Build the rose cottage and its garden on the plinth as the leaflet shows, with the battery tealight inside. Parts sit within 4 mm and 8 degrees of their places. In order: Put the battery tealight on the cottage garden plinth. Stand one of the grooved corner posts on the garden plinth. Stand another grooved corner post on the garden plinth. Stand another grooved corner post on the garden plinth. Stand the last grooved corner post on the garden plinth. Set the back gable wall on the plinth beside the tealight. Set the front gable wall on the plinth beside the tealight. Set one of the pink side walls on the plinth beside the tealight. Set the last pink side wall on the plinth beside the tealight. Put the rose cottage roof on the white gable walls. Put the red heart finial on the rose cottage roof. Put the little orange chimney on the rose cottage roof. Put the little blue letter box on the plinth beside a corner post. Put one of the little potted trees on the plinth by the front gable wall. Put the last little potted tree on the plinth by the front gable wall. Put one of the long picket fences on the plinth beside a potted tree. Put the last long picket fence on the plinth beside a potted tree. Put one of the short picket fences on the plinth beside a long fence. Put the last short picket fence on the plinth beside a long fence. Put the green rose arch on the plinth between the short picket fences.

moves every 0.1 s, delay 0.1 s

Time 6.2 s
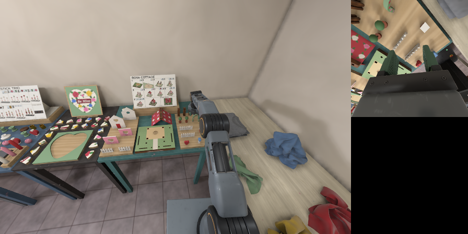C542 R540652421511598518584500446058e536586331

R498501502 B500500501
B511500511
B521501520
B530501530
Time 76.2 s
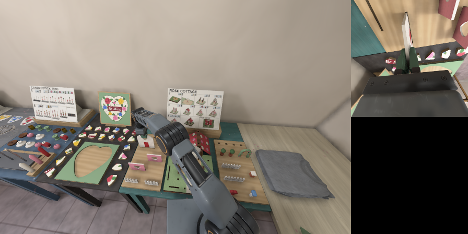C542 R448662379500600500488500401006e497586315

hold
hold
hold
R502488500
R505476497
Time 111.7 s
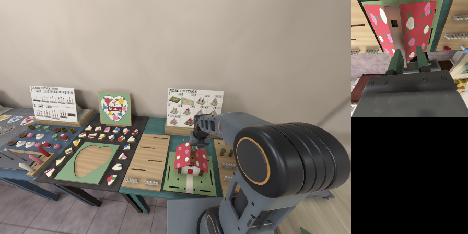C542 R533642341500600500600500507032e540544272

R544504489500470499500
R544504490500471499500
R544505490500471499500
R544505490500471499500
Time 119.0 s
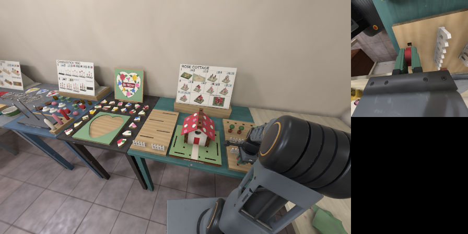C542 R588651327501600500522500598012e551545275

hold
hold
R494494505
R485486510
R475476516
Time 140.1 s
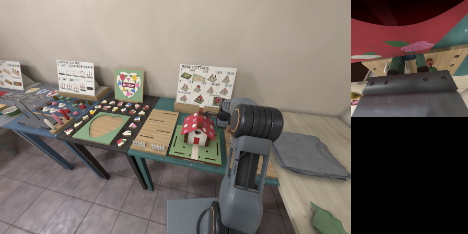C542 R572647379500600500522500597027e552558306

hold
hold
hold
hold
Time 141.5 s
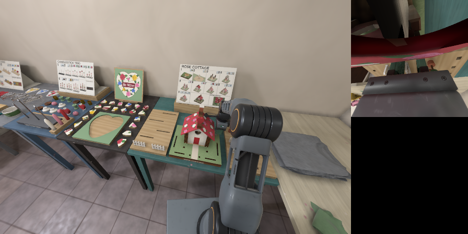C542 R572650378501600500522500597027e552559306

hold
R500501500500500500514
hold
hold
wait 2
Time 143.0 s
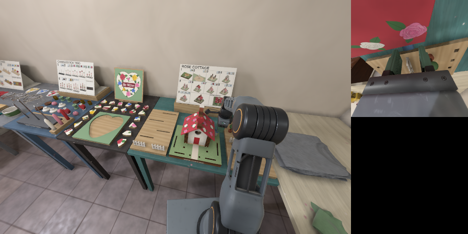C542 R573641378500600503531497595046e552556302

R515499503507527505500
R515500502507527504500
R515499502507527505500
R515499503508527505500
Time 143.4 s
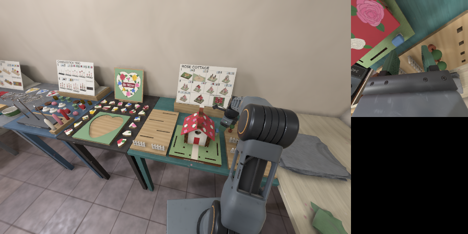C542 R578640379496599514564492576052e554555299

R515499503508527505500
R515499502507527504500
R516498502507526504500
R516499503508526505500
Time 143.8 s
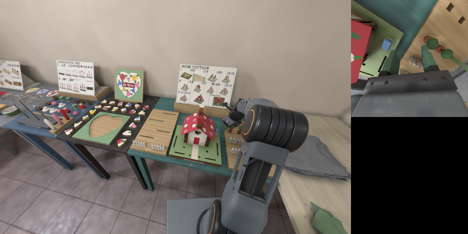C542 R585639380498596526589490545052e556554297

R516499503508527505500
R515499502507527505500
R515498502507525504500
R514498502507523504500
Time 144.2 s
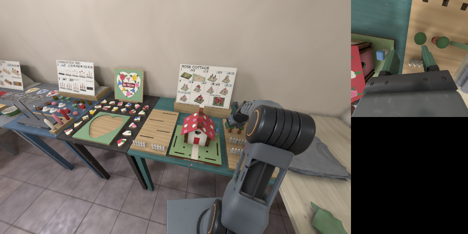C542 R591639381503593537600494507052e557553295

R511499501505518503500
R507500500503512502500
R504500500502506501500
hold
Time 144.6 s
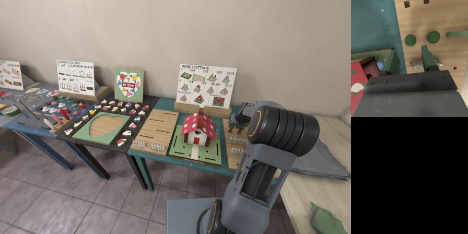C542 R596638381510590542598499480052e558553294

hold
hold
hold
R501508505
R503516509
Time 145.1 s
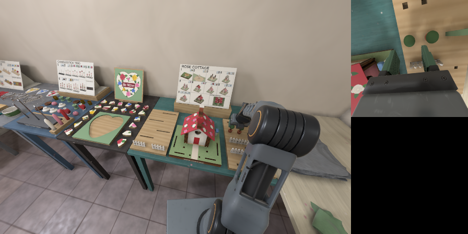C542 R597638381510590543598500478052e558553294

R504522512
R503523511500501500472
R502522510
R502518509
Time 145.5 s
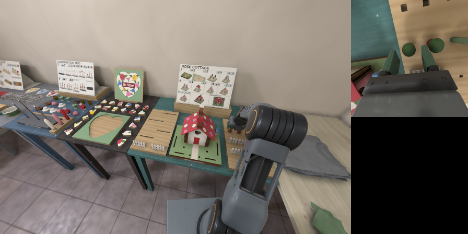C542 R598649386510590543597500477052e561558301

R501510505
hold
hold
hold
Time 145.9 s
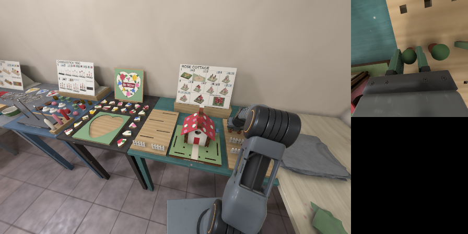C542 R598651388510590543597500477031e562559303

hold
R500499500
R500493500500500500490
R500486500
R500483500
R500485500
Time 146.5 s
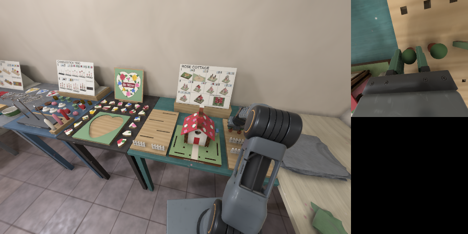C542 R598648388510590543597499477031e561558302

R500491500
hold
R500499500
hold
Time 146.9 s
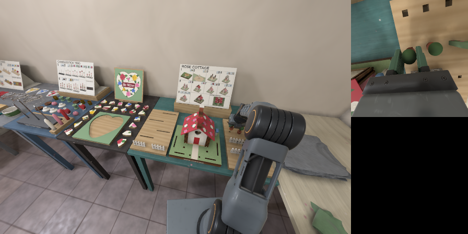C542 R598644388510590543597500477030e560557301

R500498500
R500488500
R500475500
R498459499
R495448498
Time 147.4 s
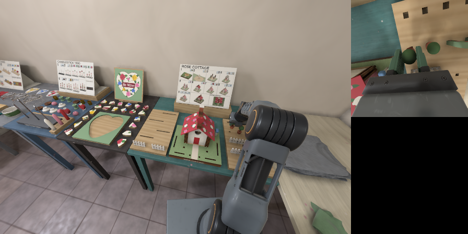C542 R598639388511590543597499477030e560556299

R485443494
R473445490
R461454485
R453463481
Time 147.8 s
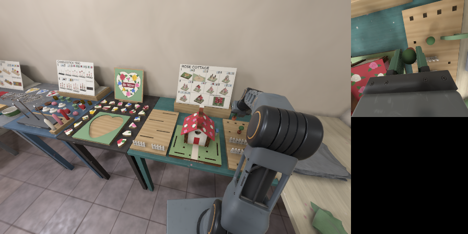C542 R592617385511590543597499477030e554550289

R448469479
R446472478499499500500
R446473478
R446473478
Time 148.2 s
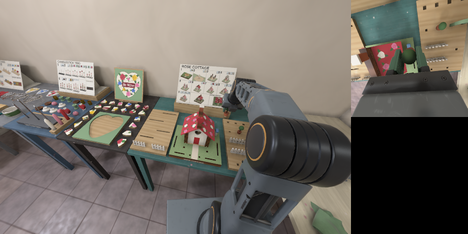C542 R572602377511590543597499477030e545544275

R446473478
R446473478500500500500
R446473478
R445473479
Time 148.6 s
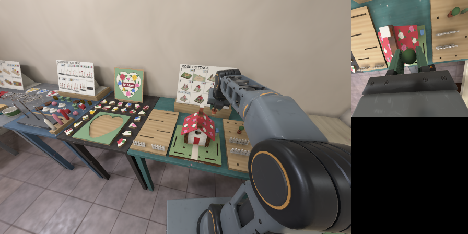C542 R549591368512590543597498477030e541543262

R445474479
R445479479
R449499479
R456521483
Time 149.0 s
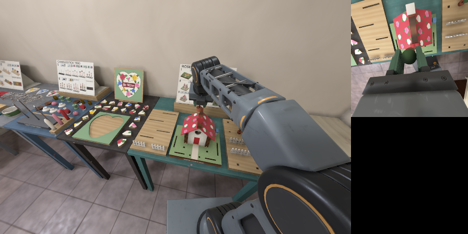C542 R527580359512589543597498477030e542543256

R472544490
R488559496
R497566499
R500565499
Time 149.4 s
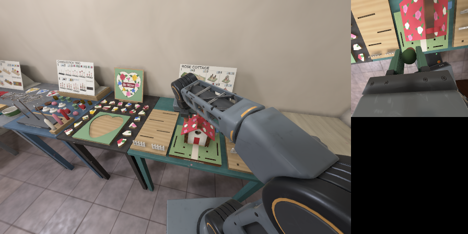C542 R515595355512589543597498477030e543543256

R500565499
R500565500
R500562500
R500557499
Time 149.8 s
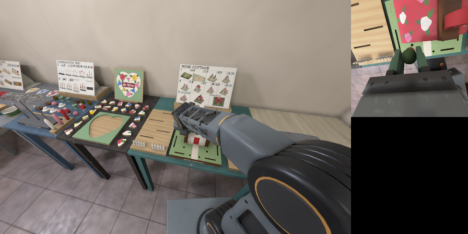C542 R514622355511590543597499477030e539543262

R500545499
R500531499
R500516499
hold
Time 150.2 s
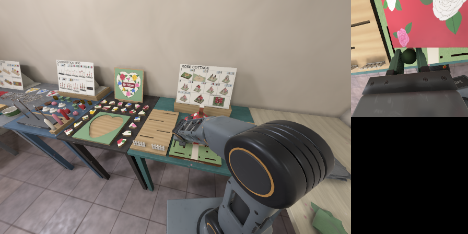C542 R514642354511590543598499478030e535544272

hold
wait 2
R501501501
R501503501501500500500
R501505501
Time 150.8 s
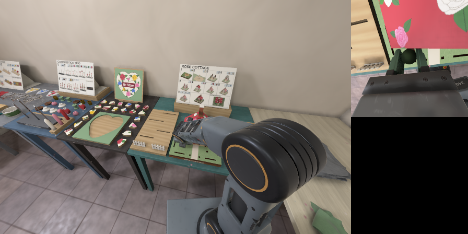C542 R514643354511590543598499478030e535544273

R500506500
R500506501
R500506501
R500506500
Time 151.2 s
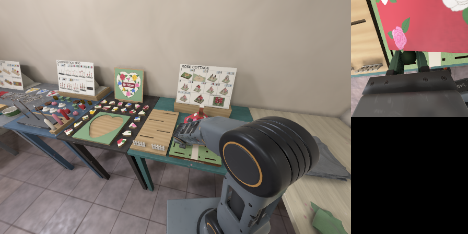C542 R514645354511589544598499478030e534544275

R500506500
R500506500
R500505500
R500503500
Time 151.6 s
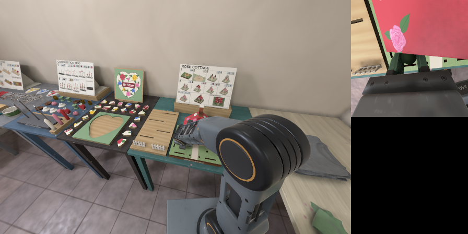C542 R514648355511589544598499478030e533545277

R500501500
hold
hold
R500501500500500500515
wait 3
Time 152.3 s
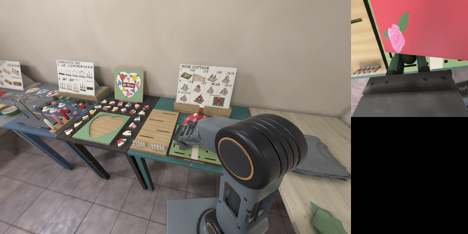C542 R514649355511589544598499478030e533545277

hold
hold
hold
hold
R500489500
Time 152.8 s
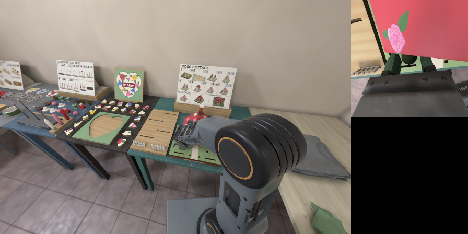C542 R514649355511589544598499478045e533545277

R500476500
R500461500
R500451500
R500443500
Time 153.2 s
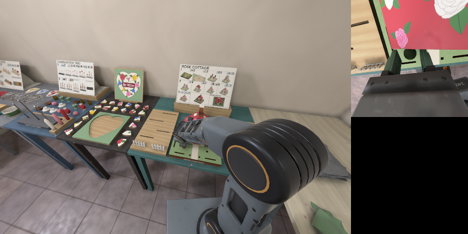C542 R514640355511589544598499478045e536544271

R501439500
R501438500
R504439501500500500507
R515444504
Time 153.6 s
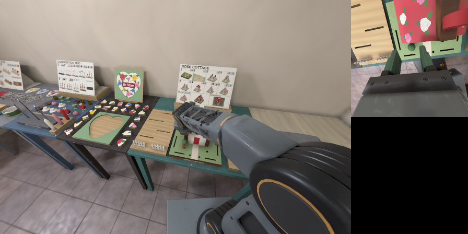C542 R515615354511589544598499478045e541543259

R529452508
R545470512
R555488515
R560501516
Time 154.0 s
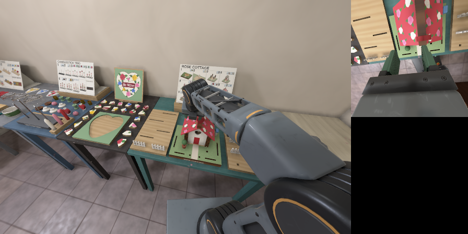C542 R526596357511589544598499478052e542543254

R561506516
R562507516
R562507516500501500500
R562508516
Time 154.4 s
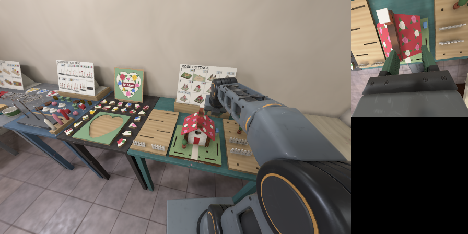C542 R551596363510589544598499478052e541543257

R562508516
R562508516
R561508516
R561508516
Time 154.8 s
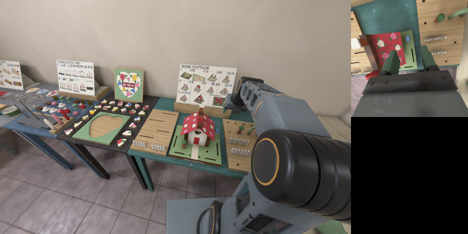C542 R576599370510590543597500478052e544543269

R561511516
R558519515
R551531513
R537545510
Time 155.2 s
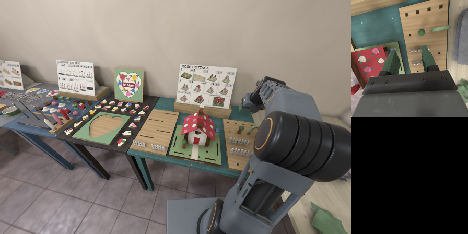C542 R601604376510590543597500478052e553547282

R522556506499500500500
R509560503
R503558501
R500545500
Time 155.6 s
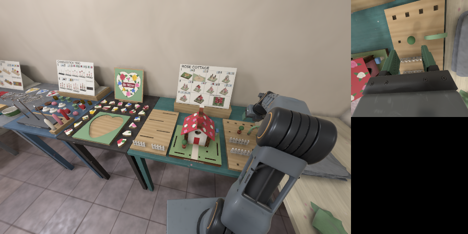C542 R611624378509590542598500478052e562552291

R499531499
R499516499
hold
hold
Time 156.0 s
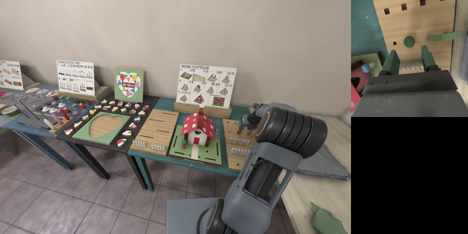C542 R611638378510590543598500478052e564555295

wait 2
R501508504
R502517508500501499500
R503523511
R503523511500500500472
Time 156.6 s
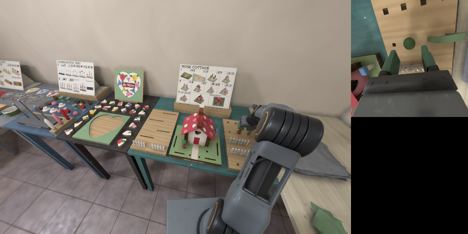C542 R612642380510590542597500477052e565557297

R503521510
R502518508
R501510504
R500504502
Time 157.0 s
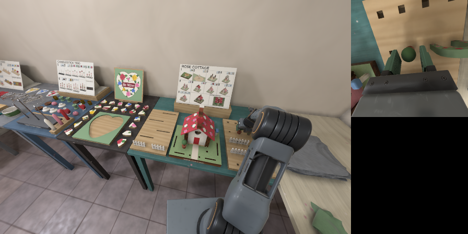C542 R613651384510590542597500478041e568561302

hold
hold
hold
R500498500
R500492500500500500490
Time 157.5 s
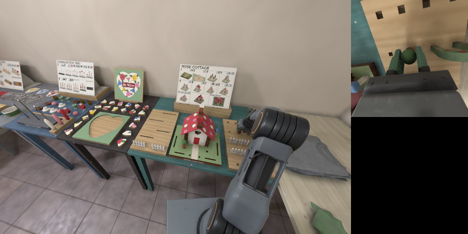C542 R613652385510590542597499477031e568562303

R500486500
R500483500
R500485500
R500491500
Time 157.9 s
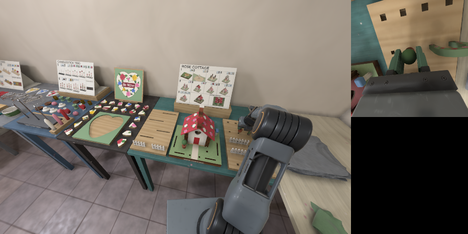C542 R613646385510590542597499477031e567560302

hold
hold
R500500500
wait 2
R492495495
R482490489
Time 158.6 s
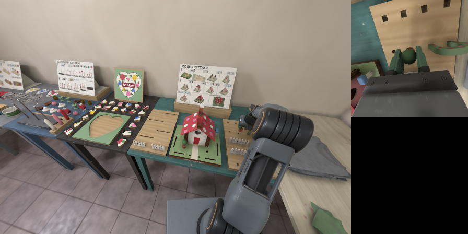C542 R613644385510590542597499477030e567560301

R470483482
R462479477
R457475474
R454474473500500500500
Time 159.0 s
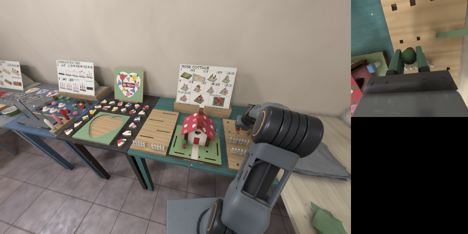C542 R602638378511590543597499477030e559552292

R453474472
R453474472
R453474472499500500500
R453474472
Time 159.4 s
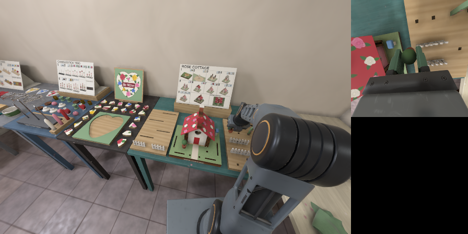C542 R583627367511589543597499477030e548545276

R453474472
R453476472500499500500
R453486472
R455499473
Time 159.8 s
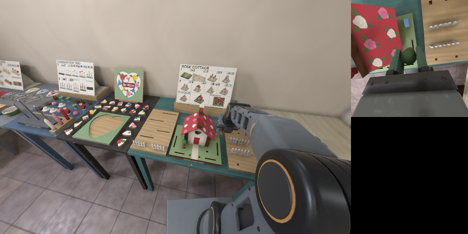C542 R563617355512589543597498477030e540543256

R467523481
R481545489
R492556496499500500500
R497552499
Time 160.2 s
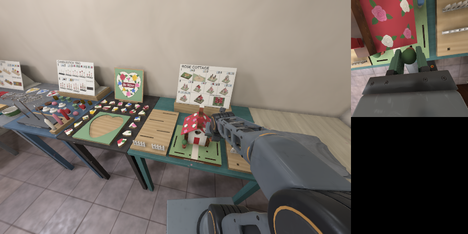C542 R549625347512589543597498478030e541543249

R499540500
R500527499
R500513499
hold
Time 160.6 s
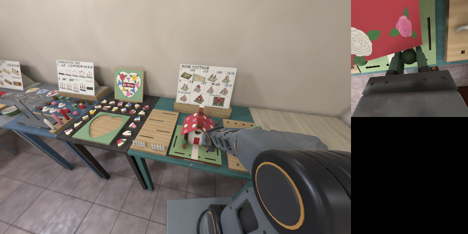C542 R548642346512590543597498478030e541543261

hold
R500500500
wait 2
R500501500
R501503500
